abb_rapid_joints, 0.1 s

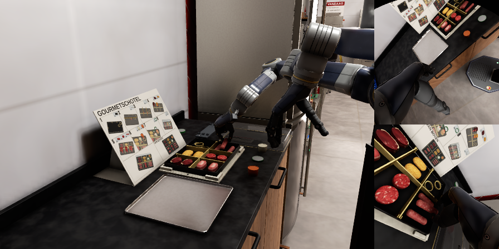R joints 76 80 -112 120 33 -85 80, 385 -361 63, -18 -20 -96, 86 -52 -5, 6, tips 15 32 124, 16 60 125, 7 45 63, -10 43 55, -22 42 51. L joints -61 97 58 125 -100 -114 -100, 304 185 272, -30 22 -93, -76 53 37, 96, tips 15 12 123, 21 -106 124, 4 -106 125, -13 -107 122, -28 -104 102. Torso joints 671. Base. Camera 624 888 549, -5 -95 -31, -100 7 -3
T_ROB_R: MoveAbsJ [75.9,79.8,-111.8,119.8,33.3,-85.3,79.6], vmax, fine, tool0;
T_ROB_R: g_MoveTo 5.7;
T_ROB_R: Set_thumb [14.9,31.6,123.9];
T_ROB_R: Set_index [15.6,59.5,125.1];
T_ROB_R: Set_middle [6.6,45.0,62.8];
T_ROB_R: Set_ring [-9.7,43.4,55.4];
T_ROB_R: Set_little [-22.1,42.0,50.5];
T_ROB_L: MoveAbsJ [-61.1,97.4,58.3,125.1,-99.6,-113.7,-99.9], vmax, fine, tool0;
T_ROB_L: g_MoveTo 96.0;
T_ROB_L: Set_thumb [15.1,12.0,123.1];
T_ROB_L: Set_index [21.1,-105.7,124.2];
T_ROB_L: Set_middle [4.0,-106.2,125.3];
T_ROB_L: Set_ring [-12.5,-106.9,121.5];
T_ROB_L: Set_little [-28.1,-104.4,102.2];
Set_torso [670.7];
Set_base [0.0,0.0,0.0];

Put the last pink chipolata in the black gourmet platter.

T_ROB_R: MoveAbsJ [75.6,79.0,-113.0,119.0,32.2,-84.9,80.3], vmax, fine, tool0;
T_ROB_R: g_MoveTo 0.0;
T_ROB_R: Set_thumb [15.7,40.4,121.5];
T_ROB_R: Set_index [16.4,51.7,122.0];
T_ROB_R: Set_middle [6.5,45.1,62.8];
T_ROB_R: Set_ring [-9.8,43.7,55.3];
T_ROB_R: Set_little [-21.8,42.0,50.5];
Set_base [-0.1,-0.2,0.0];
